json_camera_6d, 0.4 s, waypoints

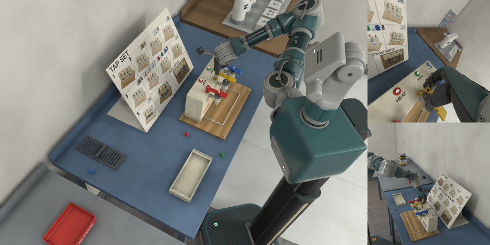R 151 -236 1462, -7 60 80, 17 -78 60, 8, tips 15 34 124, 24 56 125, 6 57 126, -11 43 56, -22 42 51. Base. Camera 2042, 7 -59 -80
{"arm": {"position": [0.151, -0.236, 1.462], "rotation": [-0.982, -0.184, 0.046, 0.174, -0.782, 0.599], "gripper": 0.008, "thumb": [0.015, 0.034, 0.124], "index": [0.024, 0.056, 0.125], "middle": [0.006, 0.057, 0.126], "ring": [-0.011, 0.043, 0.056], "little": [-0.022, 0.042, 0.051]}, "base": [0.000, 0.000, 0.000]}

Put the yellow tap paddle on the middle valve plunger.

{"arm": {"position": [0.148, -0.232, 1.465], "rotation": [-0.989, -0.128, 0.077, 0.149, -0.800, 0.581], "gripper": 0.000, "thumb": [0.015, 0.047, 0.120], "index": [0.022, 0.051, 0.123], "middle": [0.006, 0.050, 0.122], "ring": [-0.011, 0.043, 0.056], "little": [-0.022, 0.042, 0.051]}, "base": [0.000, 0.000, 0.000]}
